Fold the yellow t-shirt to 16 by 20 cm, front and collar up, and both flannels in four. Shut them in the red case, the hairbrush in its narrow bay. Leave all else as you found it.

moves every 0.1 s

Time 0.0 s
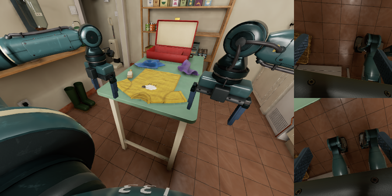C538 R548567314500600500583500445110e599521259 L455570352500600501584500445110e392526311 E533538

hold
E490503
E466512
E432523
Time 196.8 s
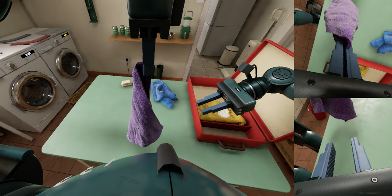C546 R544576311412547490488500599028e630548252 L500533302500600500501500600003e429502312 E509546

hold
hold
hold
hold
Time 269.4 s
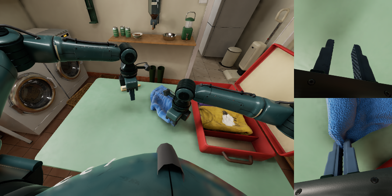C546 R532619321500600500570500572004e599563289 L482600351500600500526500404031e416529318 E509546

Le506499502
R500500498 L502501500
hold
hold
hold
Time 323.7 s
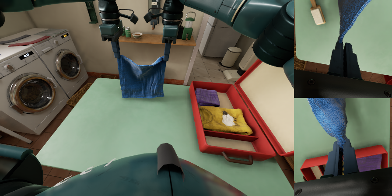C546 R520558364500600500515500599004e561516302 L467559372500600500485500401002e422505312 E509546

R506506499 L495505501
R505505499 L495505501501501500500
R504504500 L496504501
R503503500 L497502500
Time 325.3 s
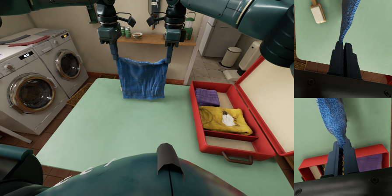C546 R522561363500600500515500599004e564516302 L465561372500600501484501401002e420506312 E509546

hold
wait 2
R500504498 L499504498
R499507496 L499508496499500500500
R499509495 L499510495
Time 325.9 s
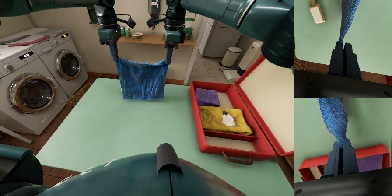C546 R522562363500600500515500599004e565517302 L464562372500600500484500401002e419506312 E509546

R499510494 L500510494
R500510493 L499510493
R499510492 L499510492
R498510492 L498510491
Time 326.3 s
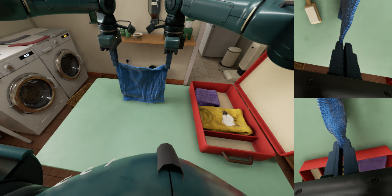C546 R522566360500600500515500599004e569518302 L464566369500600500484500401002e416507311 E509546

R499511491 L498511490
R499512489 L498512489e493499496
R498513487 L498513487
R498513485 L498513485
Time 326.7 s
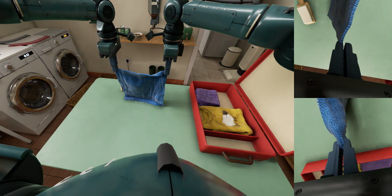C546 R521571355500600500515500599004e573519301 L463571364500600500484500401002e413507310 E509546

R497514485e510501498 L498514485
R497516484e510500498 L498516484499500500500e488508497
R497517483 L497517483e485512498
R497518482 L497518482e485511497
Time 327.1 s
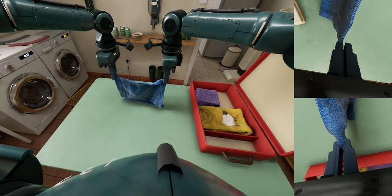C546 R520577349500600500515500599004e577520300 L462577358500600500485500401002e407510308 E509546

R497518481 L498519481
R497519481 L497520480
R497520481 L497520479
R497521480 L497520479
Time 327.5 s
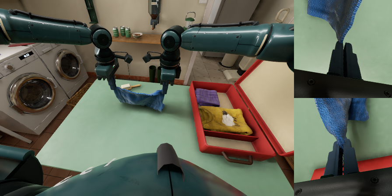C546 R519586340500600500515500599004e581522300 L461586349500600500485500401002e402514307 E509546

R497521479 L497521479
R496521479 L497521479e487514496
R496520480 L497521479
R497520479 L497520479
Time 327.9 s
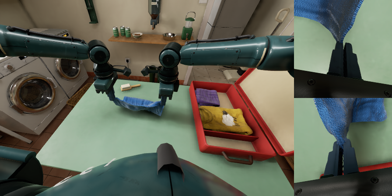C546 R517594332500600500515500599004e583525300 L460594342500600500485500401002e397518305 E509546

R497520479e502503500 L497519479499501499500
R497520480 L497520479e489514496
R496519481 L497519480e490517497
R497518481 L497518481e492514497
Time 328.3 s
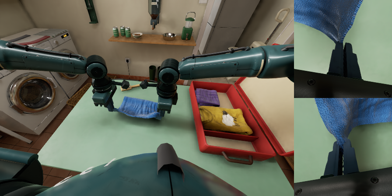C546 R516604323500600500515500599004e584527300 L458604332500600499485499401002e394524304 E509546

R497516482 L498516482
R497515483 L498515482
R497514483 L497514483
R498513484 L497512484e495510497
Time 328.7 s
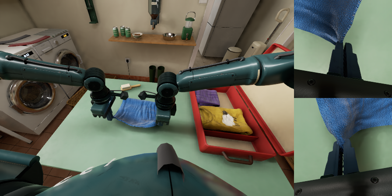C546 R515610315500600500515500599004e584530300 L457610325500600499485499401002e391527302 E509546

R498511485 L498511485e492514496
R497510487 L499510486
R498509487 L498509487
R498508488 L498508488
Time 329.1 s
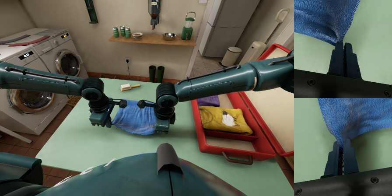C546 R514615309500600500515500599004e583532301 L456615319500600499485499401002e389532301 E509546

R498507489 L499507489
R498507490 L499506490
R499506490 L498506490
R499506491 L498506490
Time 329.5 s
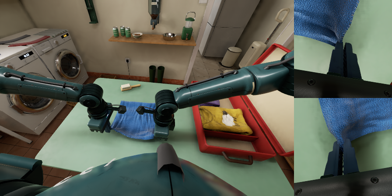C546 R513618305500600500516500599004e582534301 L455618314500600499485499401002e388533300 E509546

R498505491 L499505491e495506497
R499503495 Le497506498
L500501498
hold
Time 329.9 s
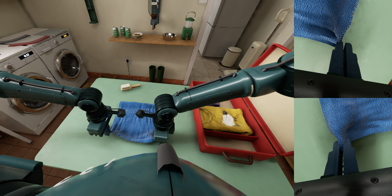C546 R513619303500600500515500599004e582535302 L455619312500600499485499401002e387535300 E509546

R500500500 L500500500
hold
R500499500 L500499501
R500496501 L500496502
R500492503 L500492503
R500490504 L500491504
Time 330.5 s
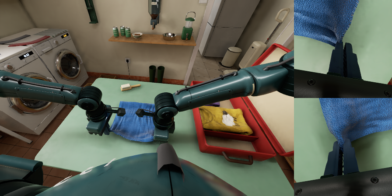C546 R513617303500600500515500599004e582534301 L455617313500600499485499401002e387535299 E509546

R501490504 L501490504
R501490505 L501490505
R501490506e499492499 L500489506
R501489507 L500489507501501500500
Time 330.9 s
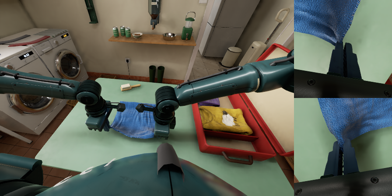C546 R513613305500600500515500599004e583531301 L455613315500600499485499401002e387533299 E509546

R501488508 L501489508
R501488509 L501488509
R501487511 L501488511
R502487513 L502487513
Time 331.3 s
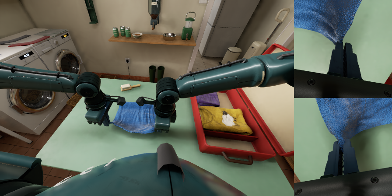C546 R513608309500600500515500599004e584528300 L456608318500600500484500401002e387531299 E509546

R502486515 L502487515500500500500
R502487517 L502487517
R503488519 L503488520
R503490521 L503490522
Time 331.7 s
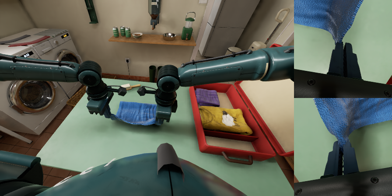C546 R515603316500600500515500599004e585527299 L457603326500600500484500401002e389529300 E509546

R503492523501500500500 L502492523e510492507
R503494525e496497501 L502494524e510494507
R503495526 L503495526e509498508
R503498527 L503499527e511500510
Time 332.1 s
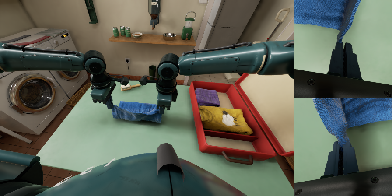C546 R516599327500600500516500599004e583526300 L458599336500600500484500401002e392527304 E509546

R503502526 L503502527
R504507525 L503507526501500500500
R503511524 L503511524
R503513523 L502513522
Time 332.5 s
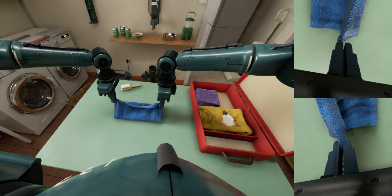C546 R517602337500600500516500599004e580529301 L459602347500600500484500401002e398528308 E509546

R503514521 L502513521
R503515518 L503515519
R503516516 L502516517
R502516515 L502516514
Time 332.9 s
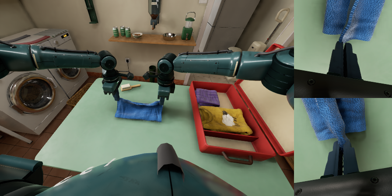C546 R518608346500600500516500599004e577535303 L460608355500600500484500401002e402532312 E509546

R501516513 L501515513e511504507
R501515511 L501515511e511505507
R501515510 L501514510
R501513509 L501513508
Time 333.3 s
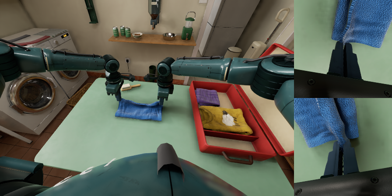C546 R519614350500600500516500599004e574539304 L461614359500600500484500401002e406534314 E509546

R501512507 L501512508
R501511506e493504502 L501511507
R501511506 L501510506
R501510506 L500510505
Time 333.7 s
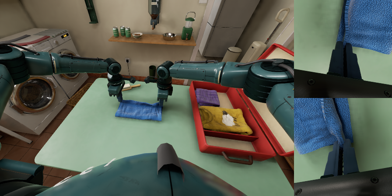C546 R519620354500600500516500599004e571542305 L461620363501600500485500401002e409537316 E509546

R501510505 L500509505
R501508504 L501509504
R500507503 L501508504
R500505502
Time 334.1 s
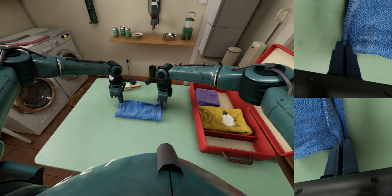C546 R519623355500600500516500599004e570545305 L462623365501600500485500401002e411540317 E509546

R500502501500500499500
hold
hold
R500500501500500500510 L500500501500500501510
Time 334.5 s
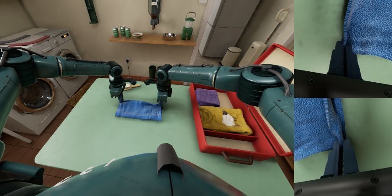C546 R519624356501600500516500599004e569545305 L462624365501600500485500401002e411540317 E509546

R500500502500500500509 L500500502500500501511
R500500502 L500500503
R500500502500500500506 L500501503500501500507
R500500502 L501500503
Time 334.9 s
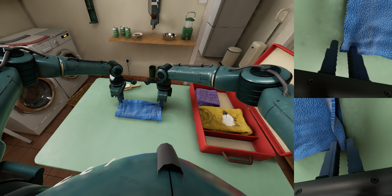C546 R519624357501600500516500599017e569546305 L462624366500600500484500401020e412540317 E509546

R500500502 L501500502
L500500502
hold
R500500500 L500500500
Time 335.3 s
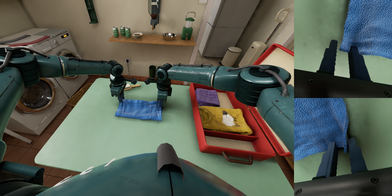C546 R519624357501600500516500599019e568546305 L462624367500600500484500401020e413540318 E509546

hold
R501500500 L499500500
R505500500 L496500501
R509499500 L493499501
R511499500500499501500 L492499501500499500500
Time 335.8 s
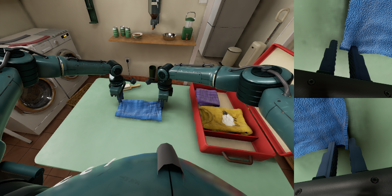C546 R521624357501600500516500599019e570546305 L460624367500600500484500401020e412540317 E509546

R510498499 L492498501
R509497498 L491498502
R510496499 L491496502
R510493499 L490493502
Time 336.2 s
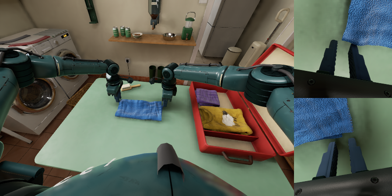C546 R526622356500600500515500599019e574545304 L457623368500600500485500401020e409540316 E509546

R510490499500500500503 L491490502499500500503
R508487499500501500500 L491487503
R505486499499503500505 L491485504500499500505
R501484499499507500500e502487500 L492484504500497500500e496490497
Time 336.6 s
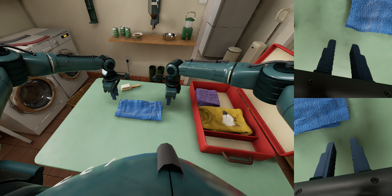C546 R529618356500600500516500599025e578542303 L453618369500600500485500401025e407538315 E509546

R496483498500511500504 L494484504500496500504e497488497
R493482497500514500500 L494483504500495500500
R491482497500516500500 L494483504500495500503
R490485497500516500500 L496484505500495500500
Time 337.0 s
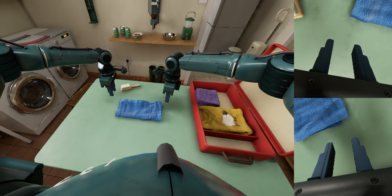C546 R527610355500600500535500593029e577536303 L450610370500600500492500400032e406534314 E509546

R488489497500517500505 L497486504500495500503
R487491497500518500500 L499488503500495500500
R485491496499518500500 L499489503500495500503
R483492496499518501500 L499490503500495500500
